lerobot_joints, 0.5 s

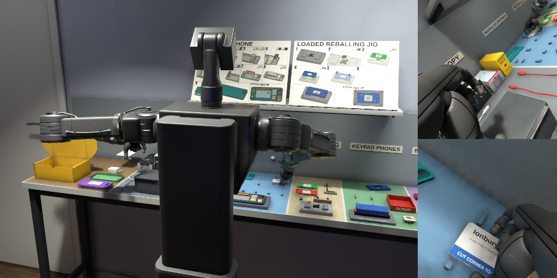R joints 70 28 -97 57 70 -29 42, 676 -163 3, -1 22 -97, 100 5 0, 37, tips 12 5 94, 13 73 96, 6 36 62, -8 34 56, -18 33 50. L joints 93 108 -107 110 135 -42 -56, 384 418 172, 15 -30 -94, -81 51 -29, 39, tips 12 -4 96, 12 -74 97, 5 -36 62, -8 -33 55, -18 -33 49. Torso joints 770. Base. Camera -1007 -287 667, 93 26 -26, 27 -96 0
{"right_j1.pos": 70.4, "right_j2.pos": 28.3, "right_j3.pos": -97.3, "right_j4.pos": 56.5, "right_j5.pos": 69.7, "right_j6.pos": -29.2, "right_j7.pos": 42.3, "right_grip.pos": 46, "right_thumb_x.pos": 12.4, "right_thumb_y.pos": 5.2, "right_thumb_z.pos": 94.5, "right_index_x.pos": 12.6, "right_index_y.pos": 73.0, "right_index_z.pos": 95.6, "right_middle_x.pos": 5.6, "right_middle_y.pos": 36.1, "right_middle_z.pos": 61.7, "right_ring_x.pos": -8.5, "right_ring_y.pos": 33.6, "right_ring_z.pos": 55.6, "right_little_x.pos": -17.9, "right_little_y.pos": 32.7, "right_little_z.pos": 50.1, "left_j1.pos": 93.2, "left_j2.pos": 108.4, "left_j3.pos": -107.2, "left_j4.pos": 109.5, "left_j5.pos": 135.2, "left_j6.pos": -42.2, "left_j7.pos": -56.4, "left_grip.pos": 48, "left_thumb_x.pos": 12.5, "left_thumb_y.pos": -4.2, "left_thumb_z.pos": 96.4, "left_index_x.pos": 12.4, "left_index_y.pos": -74.2, "left_index_z.pos": 97.1, "left_middle_x.pos": 5.4, "left_middle_y.pos": -36.4, "left_middle_z.pos": 62.1, "left_ring_x.pos": -8.2, "left_ring_y.pos": -33.5, "left_ring_z.pos": 55.4, "left_little_x.pos": -18.2, "left_little_y.pos": -33.2, "left_little_z.pos": 49.5, "t1.pos": 770.4, "forward.pos": 0.0, "left.pos": 0.0, "turn_left.pos": 0.0}

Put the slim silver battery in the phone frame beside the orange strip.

{"right_j1.pos": 70.2, "right_j2.pos": 27.9, "right_j3.pos": -97.2, "right_j4.pos": 55.9, "right_j5.pos": 69.8, "right_j6.pos": -29.0, "right_j7.pos": 42.1, "right_grip.pos": 36, "right_thumb_x.pos": 12.9, "right_thumb_y.pos": 11.5, "right_thumb_z.pos": 90.6, "right_index_x.pos": 13.1, "right_index_y.pos": 67.1, "right_index_z.pos": 91.4, "right_middle_x.pos": 5.6, "right_middle_y.pos": 36.1, "right_middle_z.pos": 61.8, "right_ring_x.pos": -8.8, "right_ring_y.pos": 33.7, "right_ring_z.pos": 55.2, "right_little_x.pos": -17.7, "right_little_y.pos": 32.7, "right_little_z.pos": 50.2, "left_j1.pos": 93.3, "left_j2.pos": 108.3, "left_j3.pos": -107.3, "left_j4.pos": 109.5, "left_j5.pos": 135.3, "left_j6.pos": -42.2, "left_j7.pos": -56.4, "left_grip.pos": 49, "left_thumb_x.pos": 12.7, "left_thumb_y.pos": -3.9, "left_thumb_z.pos": 96.1, "left_index_x.pos": 12.5, "left_index_y.pos": -74.7, "left_index_z.pos": 97.5, "left_middle_x.pos": 5.4, "left_middle_y.pos": -36.5, "left_middle_z.pos": 62.1, "left_ring_x.pos": -8.2, "left_ring_y.pos": -33.6, "left_ring_z.pos": 54.9, "left_little_x.pos": -18.1, "left_little_y.pos": -33.5, "left_little_z.pos": 49.2, "t1.pos": 770.4, "forward.pos": 0.0, "left.pos": 0.2, "turn_left.pos": 0.0}
